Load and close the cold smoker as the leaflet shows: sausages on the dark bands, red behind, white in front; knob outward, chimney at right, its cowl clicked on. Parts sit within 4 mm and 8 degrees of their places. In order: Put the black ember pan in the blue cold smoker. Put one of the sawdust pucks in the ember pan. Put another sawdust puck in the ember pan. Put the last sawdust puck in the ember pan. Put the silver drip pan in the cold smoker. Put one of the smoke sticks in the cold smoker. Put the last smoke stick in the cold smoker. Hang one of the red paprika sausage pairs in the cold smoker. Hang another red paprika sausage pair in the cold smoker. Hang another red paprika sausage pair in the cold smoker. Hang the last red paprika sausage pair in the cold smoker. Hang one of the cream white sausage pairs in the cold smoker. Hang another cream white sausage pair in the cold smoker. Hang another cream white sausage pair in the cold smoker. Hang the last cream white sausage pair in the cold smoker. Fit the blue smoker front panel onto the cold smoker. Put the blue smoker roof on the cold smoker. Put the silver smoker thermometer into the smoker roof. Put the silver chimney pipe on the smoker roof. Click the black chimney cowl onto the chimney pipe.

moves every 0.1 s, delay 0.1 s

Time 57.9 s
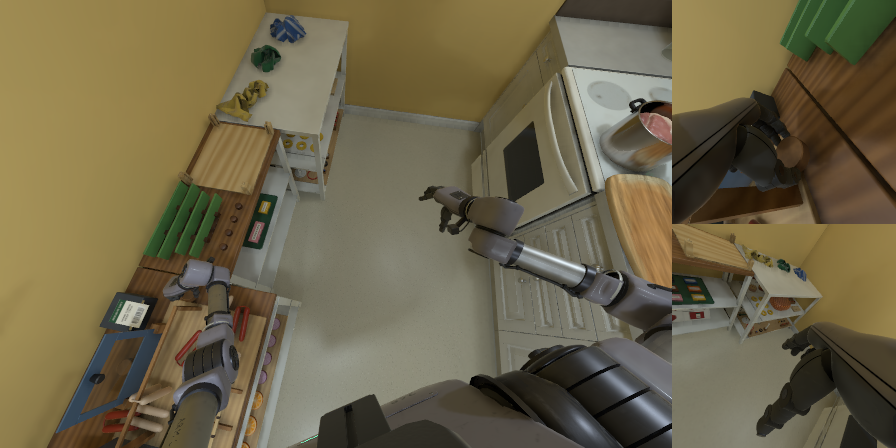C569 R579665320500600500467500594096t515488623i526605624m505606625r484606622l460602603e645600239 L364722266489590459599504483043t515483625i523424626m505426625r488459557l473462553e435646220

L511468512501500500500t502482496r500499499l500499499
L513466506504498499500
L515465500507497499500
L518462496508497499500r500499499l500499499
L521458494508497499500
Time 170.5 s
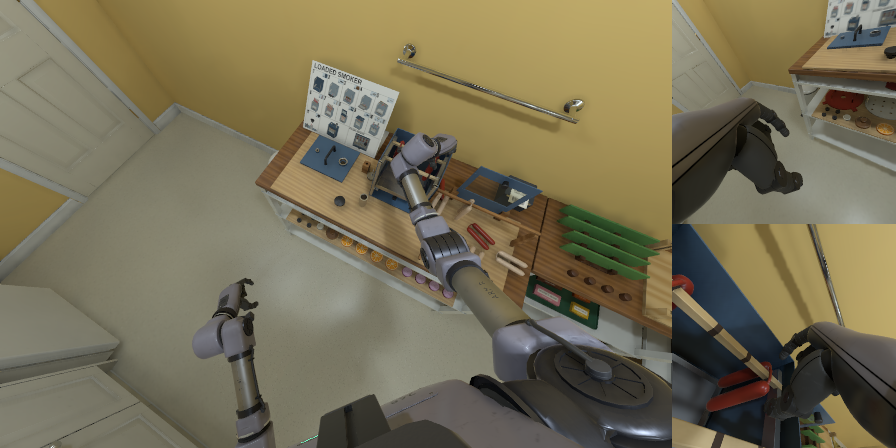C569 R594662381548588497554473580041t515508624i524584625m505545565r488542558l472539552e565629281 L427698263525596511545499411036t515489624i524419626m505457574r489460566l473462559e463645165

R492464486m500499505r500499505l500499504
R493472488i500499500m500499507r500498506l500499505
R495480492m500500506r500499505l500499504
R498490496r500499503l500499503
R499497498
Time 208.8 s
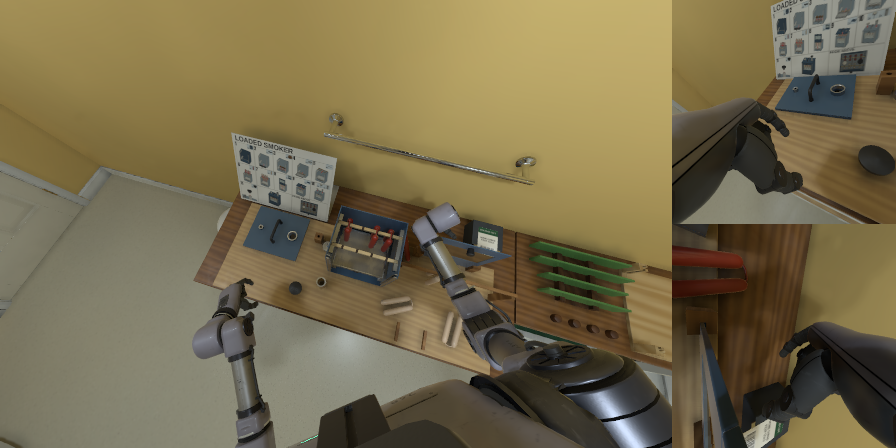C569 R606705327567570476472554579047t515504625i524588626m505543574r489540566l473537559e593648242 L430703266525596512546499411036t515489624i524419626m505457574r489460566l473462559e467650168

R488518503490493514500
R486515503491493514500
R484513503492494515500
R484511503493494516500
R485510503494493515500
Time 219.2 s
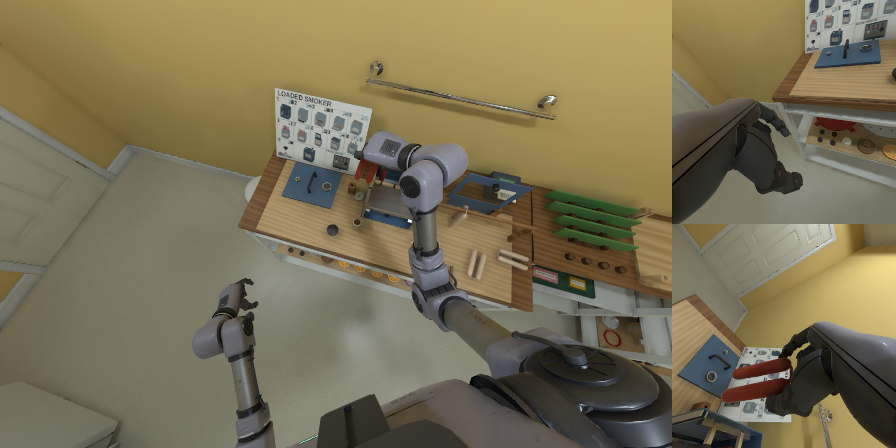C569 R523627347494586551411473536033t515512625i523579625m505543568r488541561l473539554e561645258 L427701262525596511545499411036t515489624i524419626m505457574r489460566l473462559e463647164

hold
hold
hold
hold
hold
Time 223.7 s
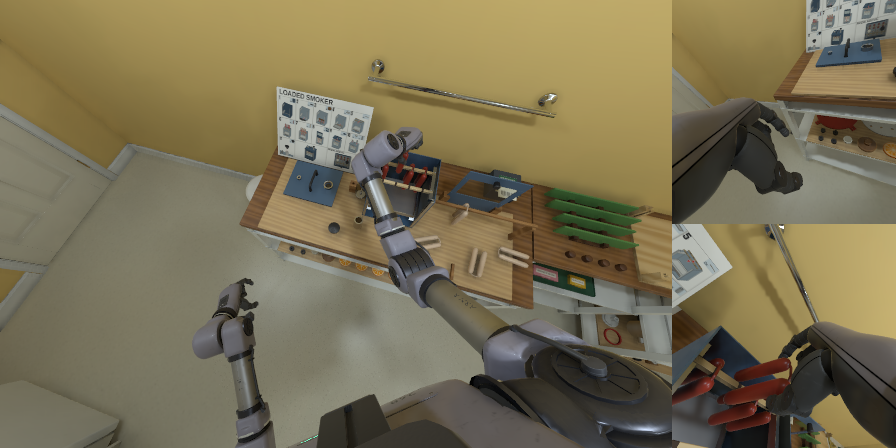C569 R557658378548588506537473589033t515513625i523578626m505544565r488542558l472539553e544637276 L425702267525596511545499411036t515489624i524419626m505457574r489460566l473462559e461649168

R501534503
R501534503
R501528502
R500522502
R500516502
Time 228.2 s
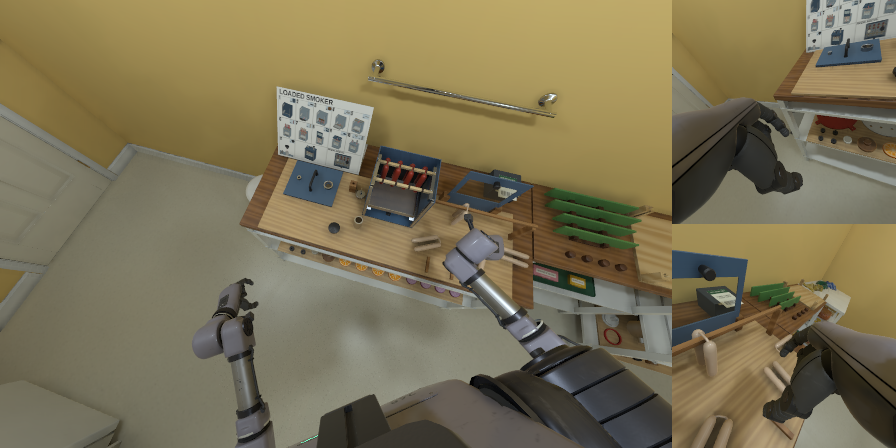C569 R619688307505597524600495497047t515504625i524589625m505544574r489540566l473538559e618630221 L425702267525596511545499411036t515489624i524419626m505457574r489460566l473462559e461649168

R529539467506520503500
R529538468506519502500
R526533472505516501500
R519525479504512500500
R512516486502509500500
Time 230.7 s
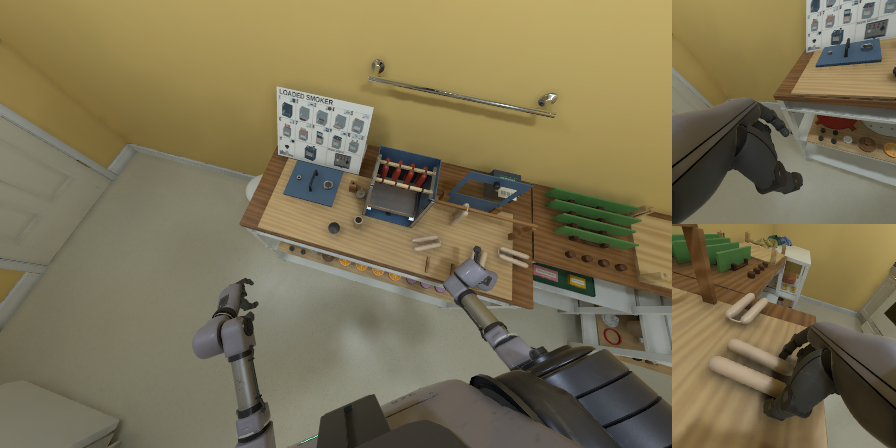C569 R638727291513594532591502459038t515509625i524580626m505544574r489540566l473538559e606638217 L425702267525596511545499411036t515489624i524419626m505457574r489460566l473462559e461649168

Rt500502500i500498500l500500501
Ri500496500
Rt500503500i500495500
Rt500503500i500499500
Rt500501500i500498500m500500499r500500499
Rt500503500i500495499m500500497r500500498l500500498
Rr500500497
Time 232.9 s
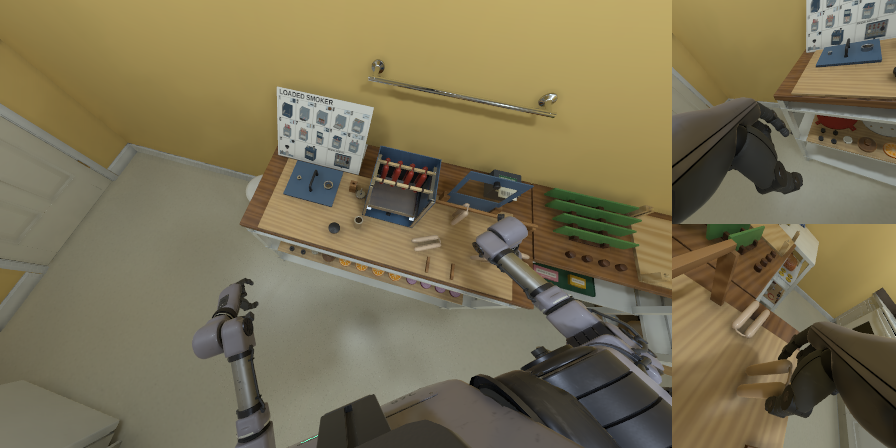C569 R642701299486599493591509459034t515511625i523577625m505544569r488541561l473539555e630617237 L425702267525596511545499411036t515489624i524419626m505457574r489460566l473462559e461649168

R497477507498497503500
R488485513501493503500
R479488524503487504500
R469487534505482505500
R464483540507479505500
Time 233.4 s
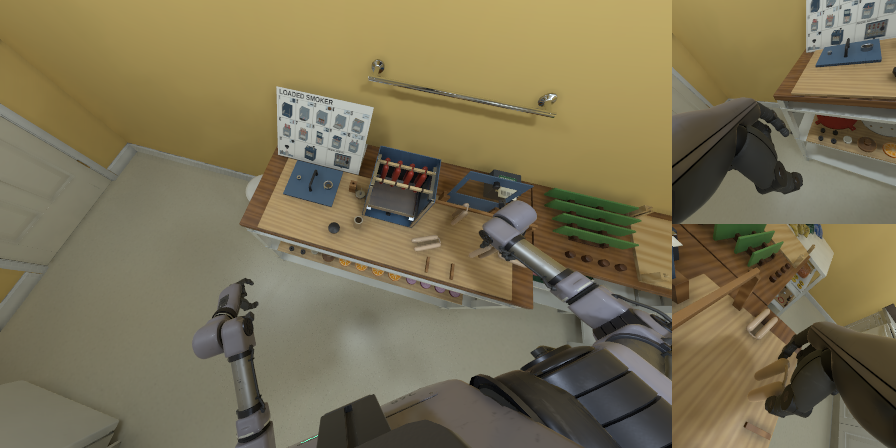C569 R633691309481598492596516477034t515511625i523577625m505544569r488541561l473539555e632613241 L425702267525596511545499411036t515489624i524419626m505457574r489460566l473462559e461649168

R463478542509478504500
R465476539509479502500
R467474536509480501500
R469474533508482500500t502504500i500496500
R473473529508484499500
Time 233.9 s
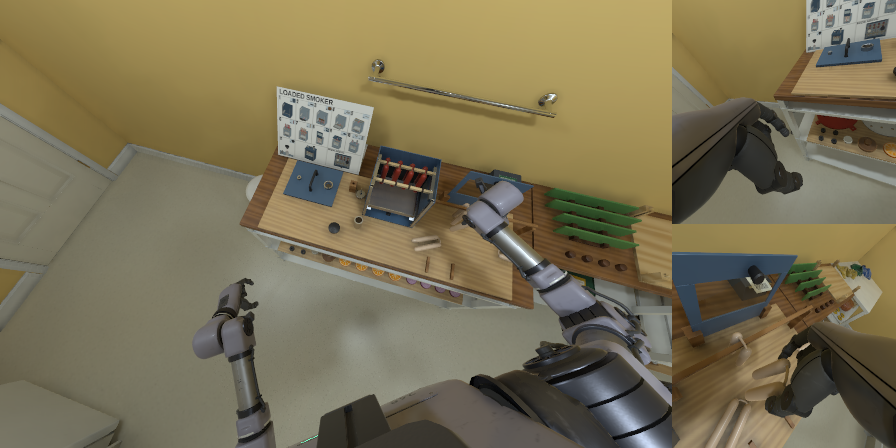C569 R616680328479598499597520514034t515511625i523577625m505544569r488541561l473539555e626620245 L425702267525596511545499411036t515489624i524419626m505457574r489460566l473462559e462649168

R475472527508485499500
R480473526508486498500
R484473527507487496500
R488470532506486492500
R489466539507484489500
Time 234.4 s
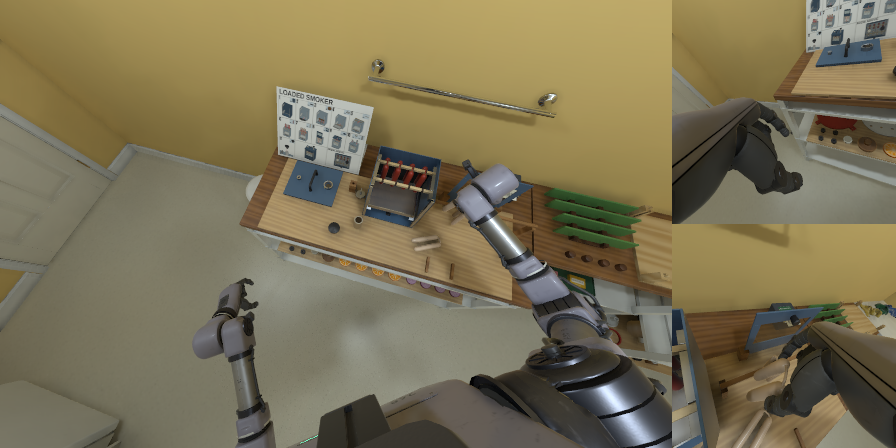C569 R605665343484599506590512541034t516511625i523577626m505544569r488541561l473539555e618627251 L425702267525596511545499411036t515489624i524419626m505457574r489460566l473462559e462649168

R488463542506485487500t500504500
R486461540504486487500
R484461536503487487500
R484465530502489488500
R480474523501492492500
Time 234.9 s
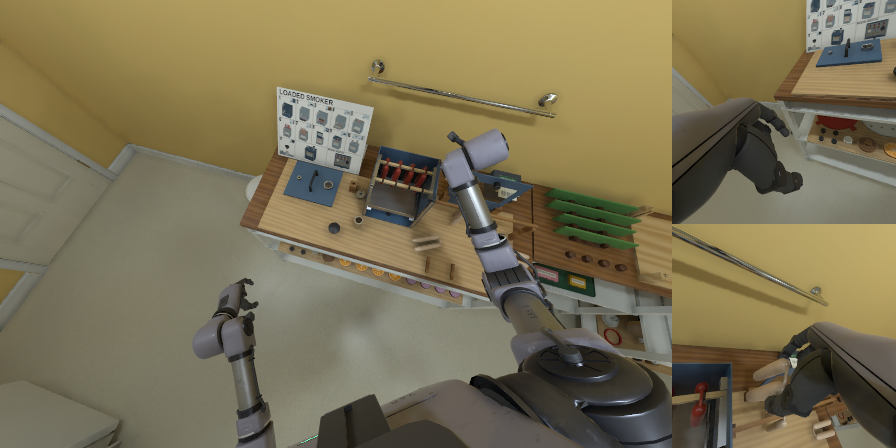C569 R598643365506599512575487565034t515511625i523577626m505544569r488541561l473539555e594634270 L425702267525596511545499411036t515489624i524419626m505457574r489460566l473462559e462649168

R473482519499493495500
R465493514496493496500
R459503508492492497500
R457508503490492498500
R456509500490492498500
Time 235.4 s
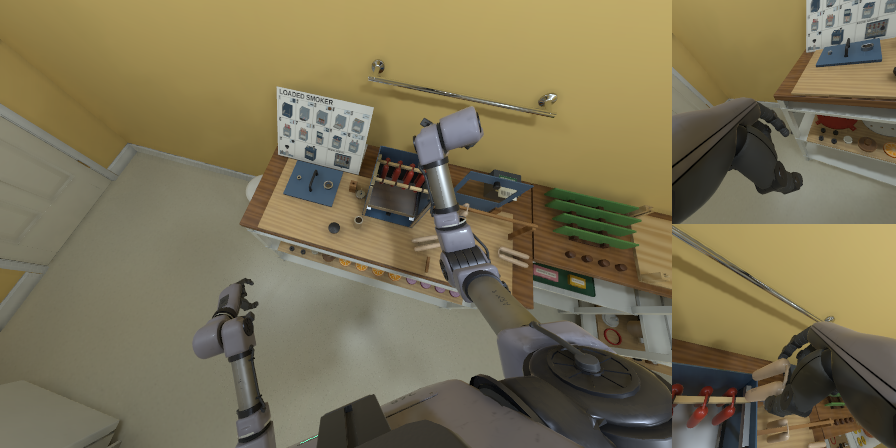C569 R580640371511599504564490576034t515511625i523577626m505544569r488541561l473539555e570635280 L425702267525596511545499411036t515489624i524419626m505457574r489460566l473462559e462649168

R455509497490491498500
R455508495489491498500
R454506494489491498500
R455503493490490498500
R457501492491490498500
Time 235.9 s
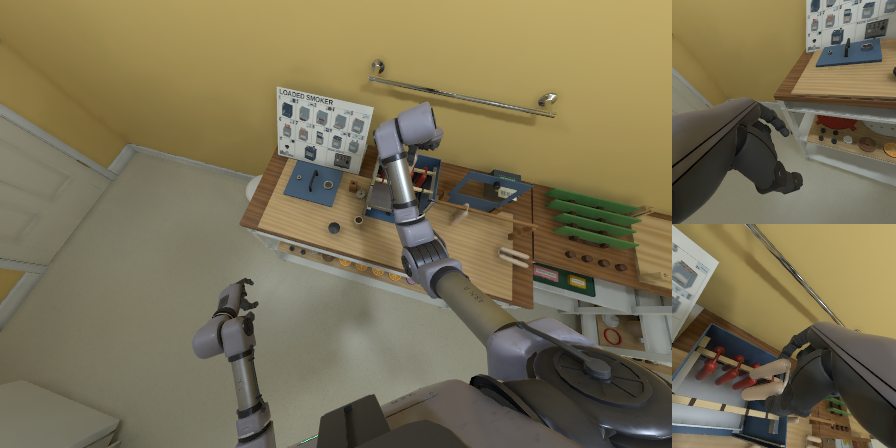C569 R558644368516598488551502586034t515511625i523577626m505544569r488541561l473539555e551634282 L425702267525596511545499411036t515489624i524419626m505457574r489460566l473462559e462649168

R460499492492491499500
R467498494493492499500
R476497496495494499500
R487498498497497500500
Rt500504500
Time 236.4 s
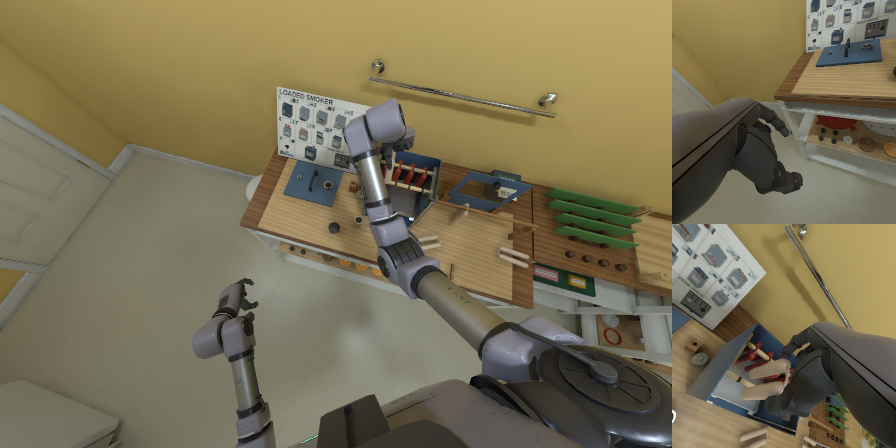C569 R540643364521596479538512592034t515511625i523577626m505544569r488541561l473539555e535630282 L425702267525596511545499411036t515489624i524419626m505457574r489460566l473462559e462649168

hold
R501500500
hold
hold
hold
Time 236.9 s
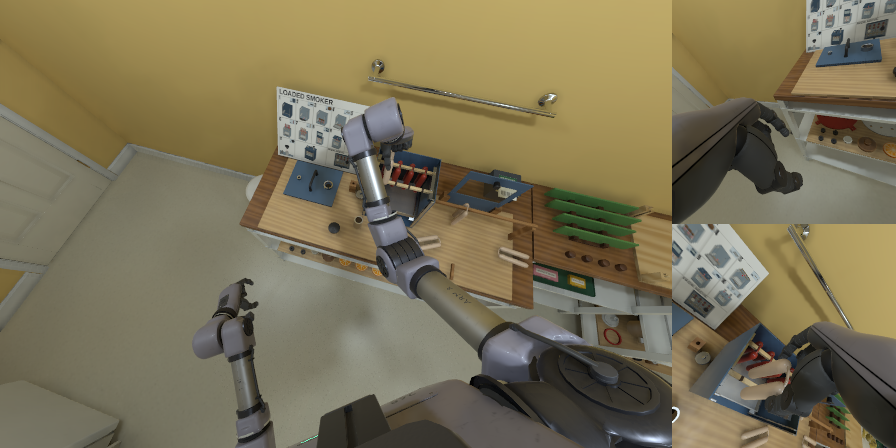C569 R540643364520596479538512592034t515511625i523577626m505544569r488541561l473539555e535630282 L425702267525596511545499411036t515489624i524419626m505457574r489460566l473462559e461649168

R501503500502502502500t500506499i500493499m500500499r500500499l500500499
R502506500505505504500t500507499m500500498r500500498
R502509500506507505500t500508499i499492499m500500497r500501498l500501498
R502512500505507506500r500501498
R501521501504504504500m500501498
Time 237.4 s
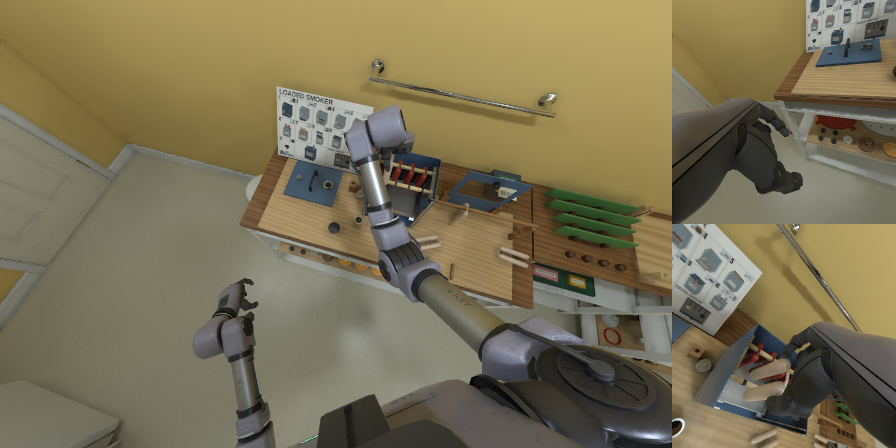C569 R541647364512598484545509589033t514512624i523577626m505544566r488542558l472539553e537633279 L425702267525596511545499411036t515489624i524419626m505457574r489460566l473462559e461649168

R501530500502502502500l500500499
R500535499
R500534500
R501535500
R501534500
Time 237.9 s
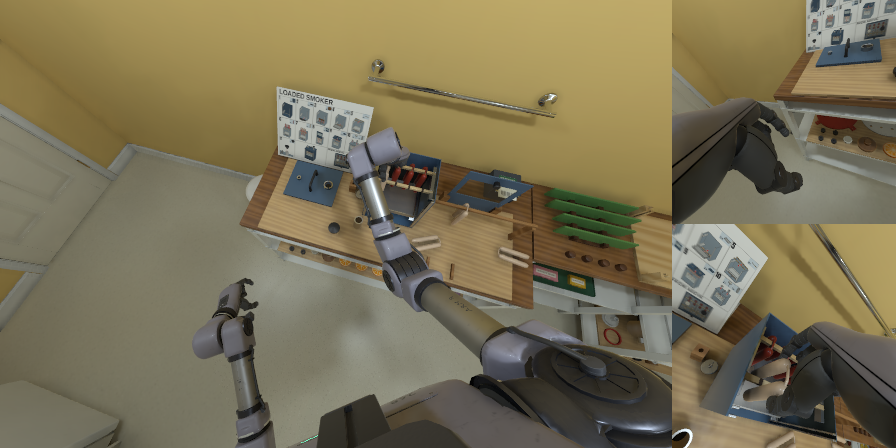C569 R541663364510598485547508588033t514512624i523577626m505545565r488542558l472539552e539637274 L425702267525596511545499411036t515489624i524419626m505457574r489460566l473462559e461649168

R500529500
R500523501t502507500
R500518500
R501513500
R500507500
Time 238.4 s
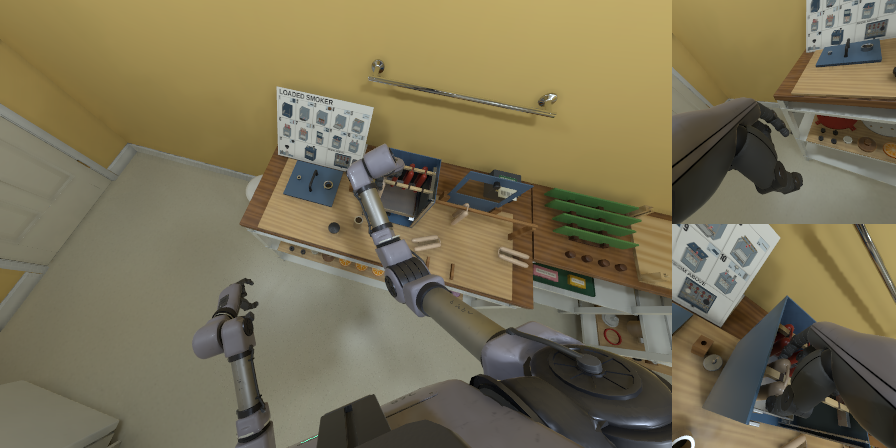C569 R541677364510598485547508588034t515512624i523577626m505545565r488542558l472539552e541640271 L425702267525596511545499411036t515489624i524419626m505457574r489460566l473462559e461649168

hold
hold
hold
R500500500t501504500i500496500
Rt499500500i500499500
Rt500499500i500501500
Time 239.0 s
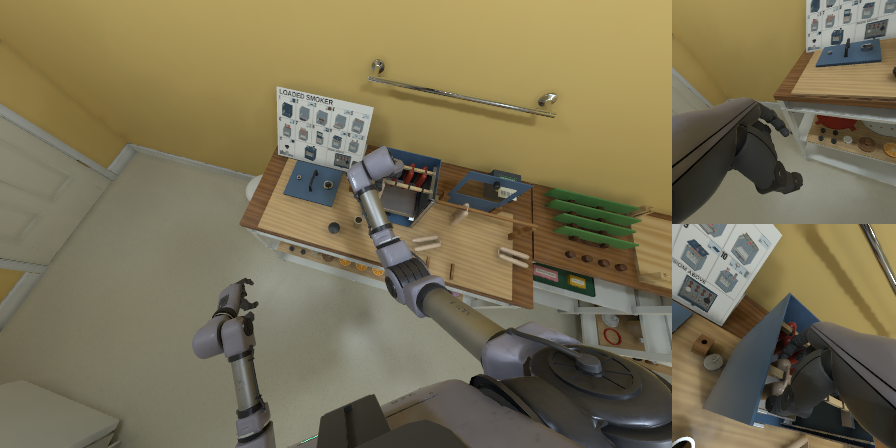C569 R541677364510598486547508588034t515511624i523577626m505545565r488542558l472539552e541640271 L425702267525596511545499411036t515489624i524419626m505457574r489460566l473462559e461649168

hold
Rt500499500i500501500
Rt500499500i500501500
Rt500497500i500503500
Ri500504500
Rt500499500
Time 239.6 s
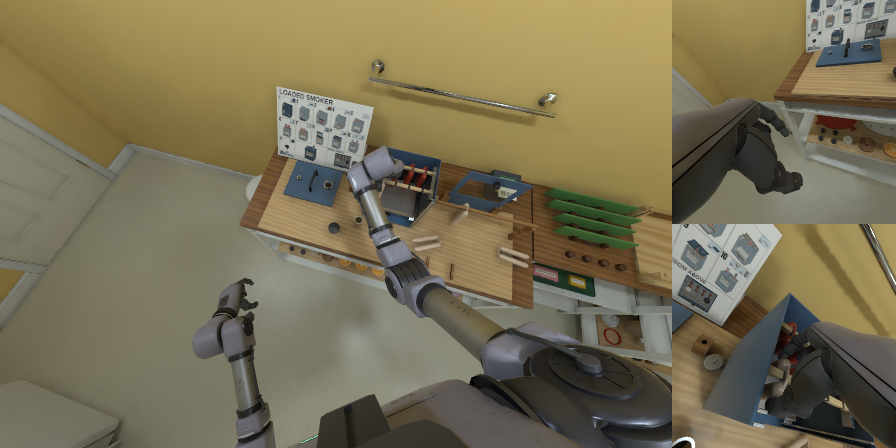C569 R541677364510598486547508588039t514508625i523580626m505545565r488542558l472539552e541640271 L425702267525596511545499411036t515489624i524419626m505457574r489460566l473462559e461649168

Ri500501500
R500493499
R499481498
R499472497i500501500m500499504r500499503l500499503
R498468496t500501500m500500506r500499505l500499504
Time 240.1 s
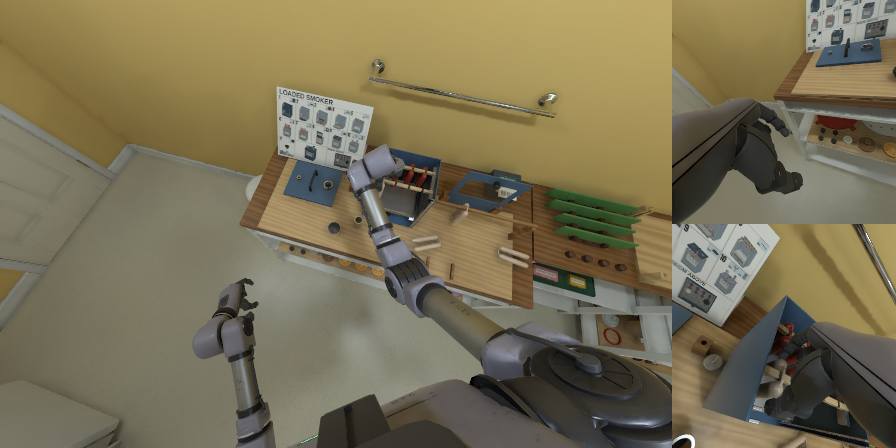C569 R541672364510599486547508588040t514508625i524582626m505545565r488542558l472539552e541639271 L425702267525596511545499411036t515489624i524419626m505457574r489460566l473462559e461649168

R500464489t501497500i501505500m500499507r500499505l500499505
R504461481t501496500i501506500r500499505l500499504
R517467476499500498500m500500503
R536483475498500494500m500500502l500500502
R551497476498499491500l500500501
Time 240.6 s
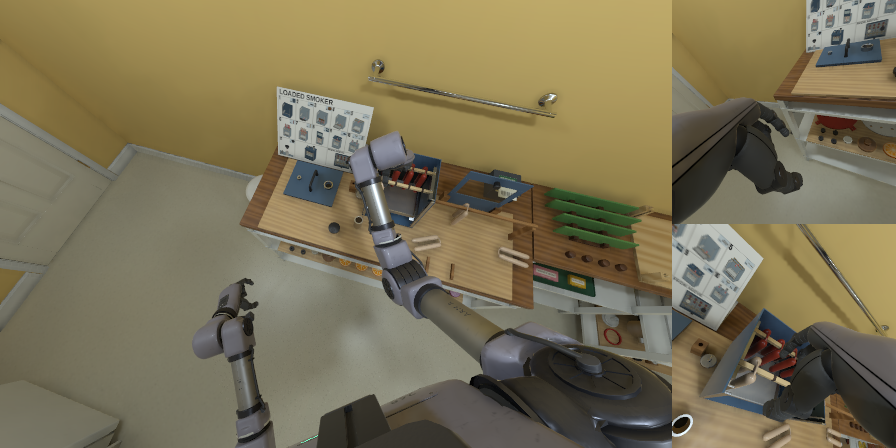C569 R545654356512598486547507588046t515505625i524588626m505544573r489540565l473538559e543641268 L425702267525596511545499411036t515489624i524419626m505457574r489460566l473462559e461649168

R557504478498499491500
R556506479498499492500
R557507479498499491500
R556509480498500491500
R556512480498500492500
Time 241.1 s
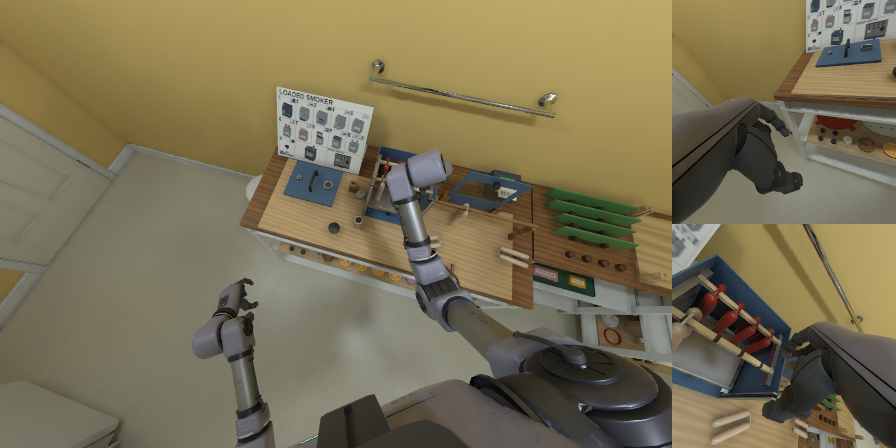C569 R576656344528595483546502589046t515504624i524588626m505543574r489540566l473538559e570647259 L425702267525596511545499411036t515489624i524419626m505457574r489460566l473462559e461649168

R557515480498499492500
R555518480498499492500
R553521480498499491500
R551525481498499491500
R550529482499499492500
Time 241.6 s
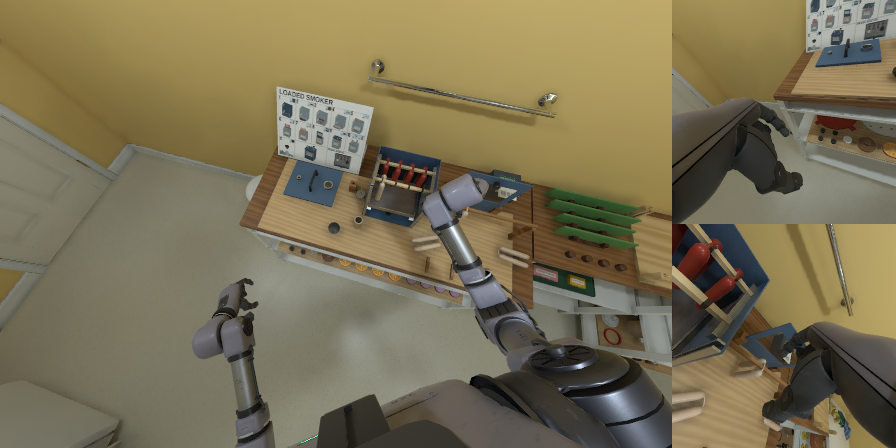C569 R606666333543588481545498590046t515504624i524588626m505543574r489540566l473538559e603640244 L425702267525596511545499411036t515489624i524419626m505457574r489460566l473462559e461649168

R550532482499499492500
R547534482499499492500
R546537483498499492500
R545538483498499492500
R546538484499499492500
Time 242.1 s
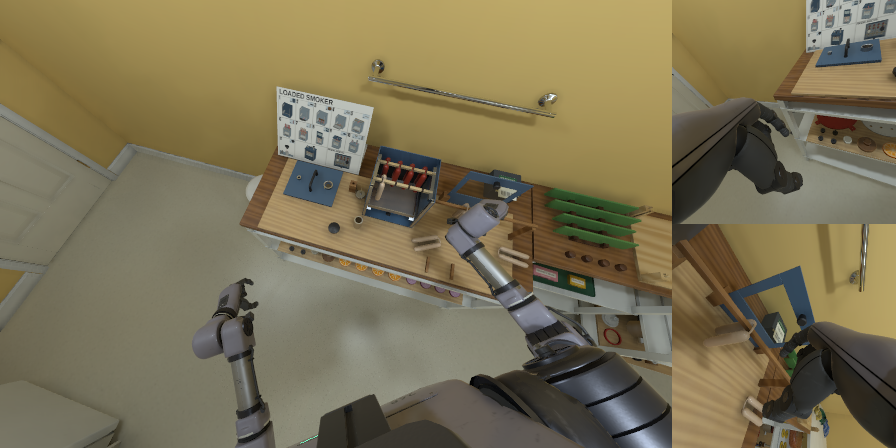C569 R633684324556580478543495590046t515504624i524588626m505543574r489540566l473538559e616631233 L425702267525596511545499411036t515489624i524419626m505457574r489460566l473462559e461649168

R545539483499499492500
R544538483499499492500
R543537484499499492500
R541536485499499492500
R533529488499499494500
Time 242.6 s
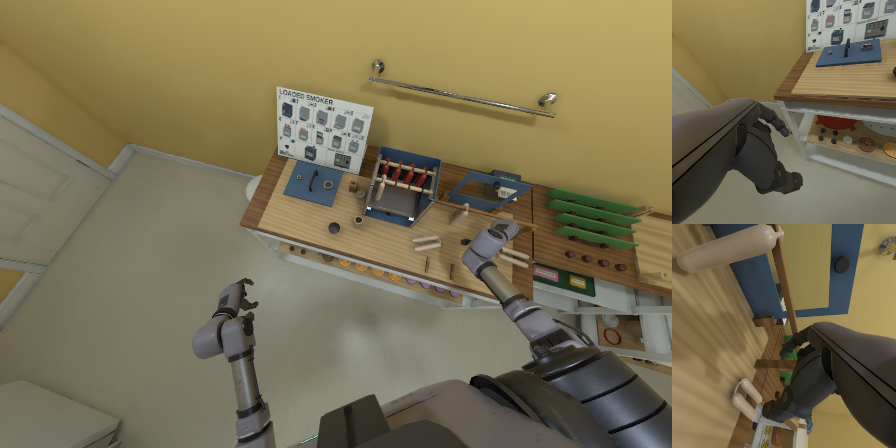C569 R658703315567571477540491591046t515504624i524589626m505543574r489540566l473538559e614633232 L425702267525596511545499411036t515489624i524419626m505457574r489460566l473462559e462649168

R523521491500499496500
R512512495
R504505498
hold
hold
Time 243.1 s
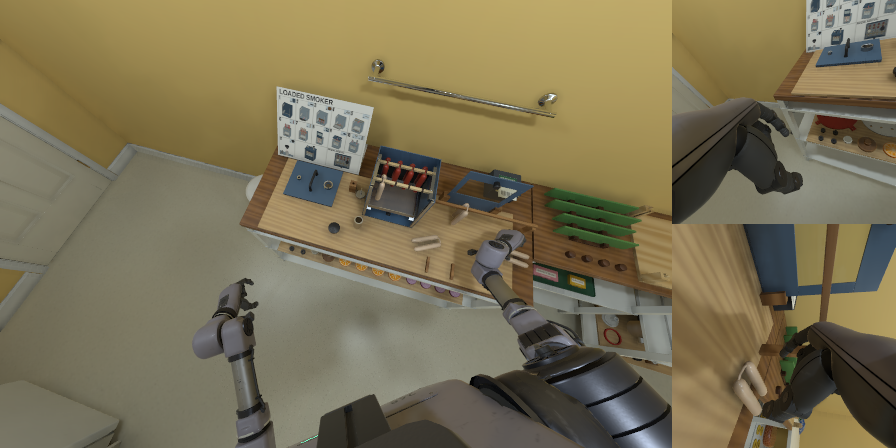C569 R666711312571567477539489591046t515504624i524589626m505543574r489540566l473538559e612635234 L425702267525596511545499411036t515489624i524419626m505457574r489460566l473462559e462649168

hold
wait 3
R504511499500500499500
R509521498
R510526497
R510526497500499500500t500501500i500499500
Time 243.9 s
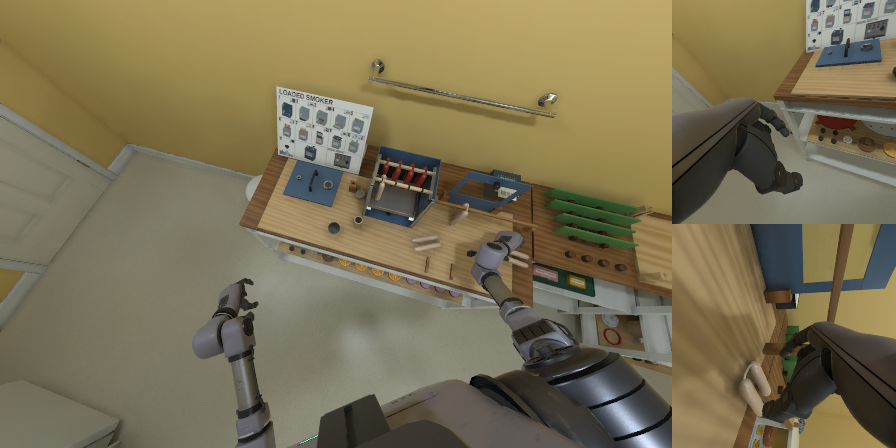C569 R669717311571566477539489591046t515504624i524589626m505543574r489540566l473538559e608638238 L425702267525596511545499411036t515489624i524419626m505457574r489460566l473462559e461649168

R509523496t500504500i500496500
R507518497
R504510498t500504500i500496500
Rt500507500i499492500m500500499
R500501500t500499500i500499500m500500501
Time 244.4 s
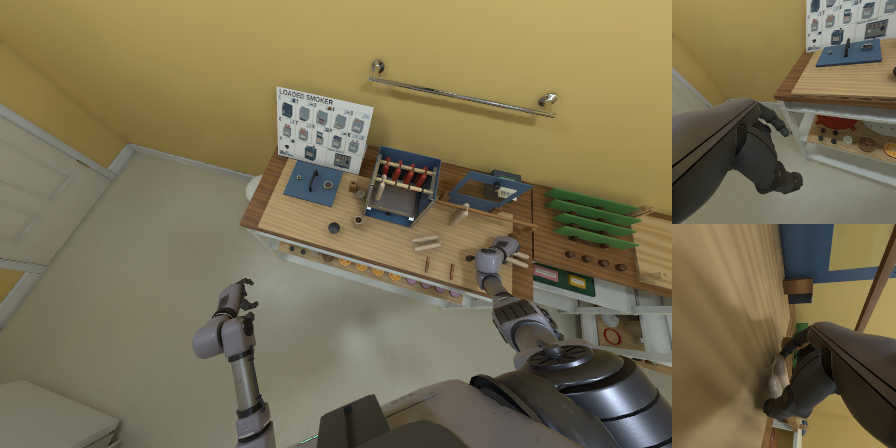C569 R672726310572566478538489592040t515509624i524584626m505543574r489540566l473538559e603639247 L425702267525596511545499411036t515489624i524419626m505457574r489460566l473462559e462649168

Rt500501500i500498500m500500501
Rt499498500i500503500
Rt500499500i500499500
Rt500502500i500495500
Rt500504500i499495500
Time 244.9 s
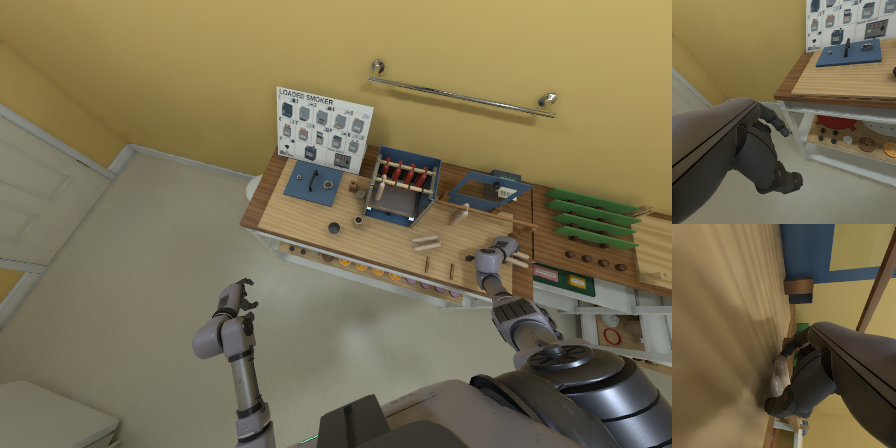C569 R672726310571566478538489592038t515509625i524581626m505543575r489540566l473538559e603639247 L425702267525596511545499411036t515489624i524419626m505457574r489460566l473462559e461649168

Ri500495500
Rt500501500i500498500m500500499
Rt501503500i500495499m500500497r500500498l500500498
Rr500500497
Rt501505499m500500497r500500497l500500497
Rt500505500m500500497r500501498
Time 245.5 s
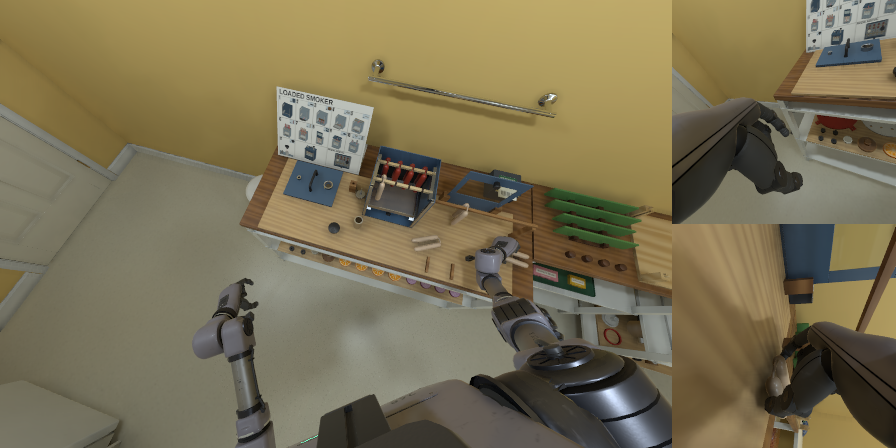C569 R672726310572566478538489592035t515510625i523577625m505543572r489540563l473538558e603639247 L425702267525596511545499411036t515489624i524419626m505457574r489460566l473462559e461649168

Rm500500497r500501498l500501498
hold
R500499500
R501495499
R503491499
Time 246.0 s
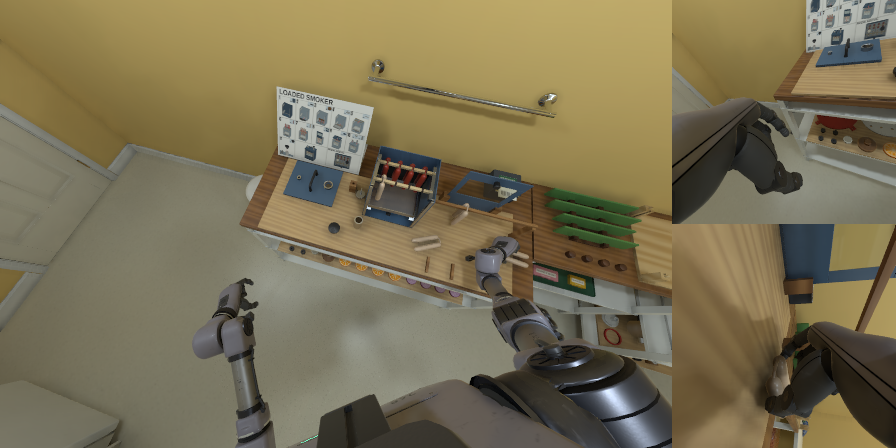C569 R672726310571566478538489592034t515511625i523577625m505543569r488541561l473539555e603639247 L425702267525596511545499411036t515489624i524419626m505457574r489460566l473462559e461649168

R504488498500500501500
R504487498501500502500
R506485497503500505500
R508482497505500508500
R511476496506499511500
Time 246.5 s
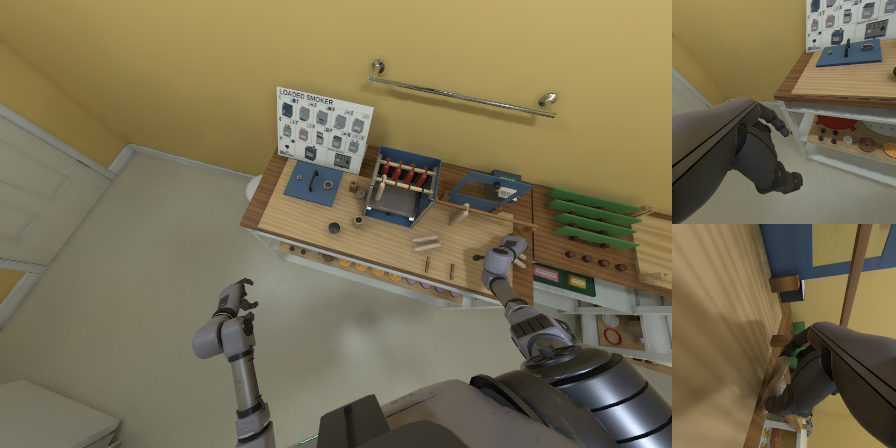C569 R675718309566572481539488591034t515511625i523577625m505543569r488541561l473539555e613634236 L425702267525596511545499411036t515489624i524419626m505457574r489460566l473462559e461649168

R512473495506499513500
R513470494507500515500
R512469495508500515500
R510466497506500510500
R504466499503500505500
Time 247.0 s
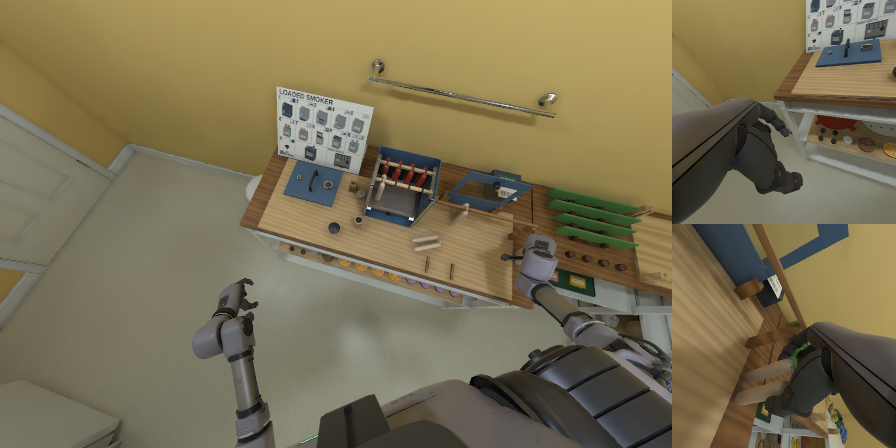C569 R681702306548588491541486590034t515511625i523577625m505543569r488541561l473539555e634611227 L425702267525596511545499411036t515489624i524419626m505457574r489460566l473462559e461649168

R487470504502499501500
R470475509504499498500
R456479512506500496500
R449477513508500495500
R449473513509500495500
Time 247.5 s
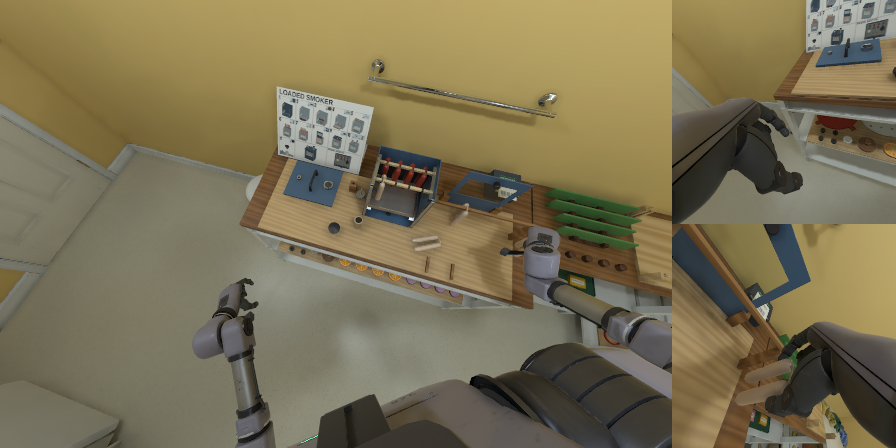C569 R663688311550586500540476589034t515511625i523577625m505543569r488541561l473539555e641597230 L425702267525596511545499411036t515489624i524419626m505457574r489460566l473462559e461649168

R449470512510501496500
R452465511511502496500
R454460510511503495500
R460456510511506495500
R464455511510508496500
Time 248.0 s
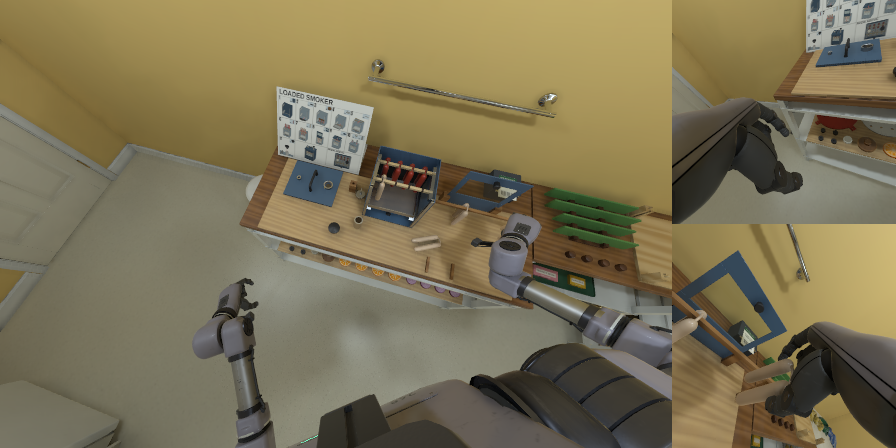C569 R641671316556582513541459582034t515511625i523577625m505543569r488541561l473539555e640600229 L425702267525596511545499411036t515489624i524419626m505457574r489460566l473462559e462649168

R469457516507510496500
R474463522502511497500
R473471527498510500500
R470478530495508503500
R465480532492504505500
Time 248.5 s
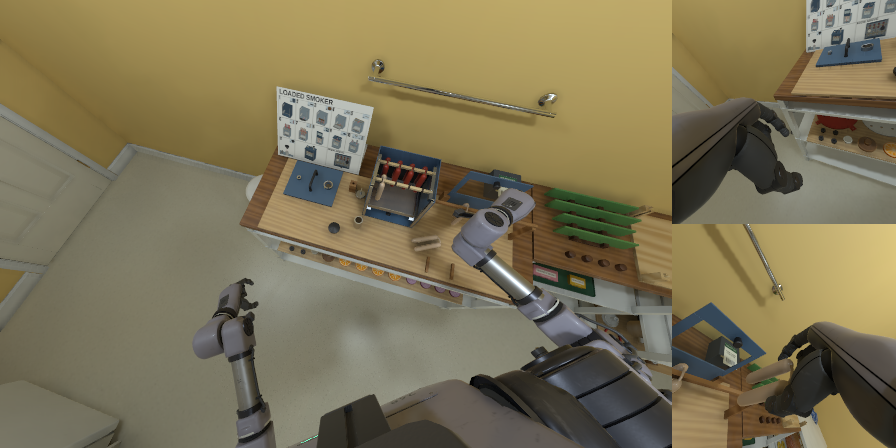C569 R623651328560580505554455571034t515511625i523577625m505543569r488541561l473539555e618630235 L425702267524596511545499411036t515489624i524419626m505457574r489460566l473462559e462649168

R459478533491501507500
R455476532491498509500
R454475530492495509500
R453472528493492508500
R453472526494490508500
